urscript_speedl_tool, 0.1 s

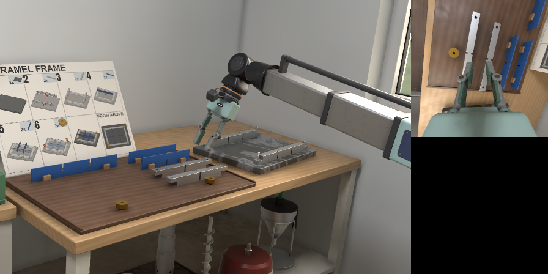R 34 414 1480, -40 89 -20, -83 -26 50, 27. Base. Camera 521, 2 26 97, 100 -9 0

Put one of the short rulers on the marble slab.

speedl(in_tool([0.007, -0.050, 0.120, 0.22, 0.23, 0.75]), a=5)
rq_move(184)
set_base([0.000, 0.000, 0.00])
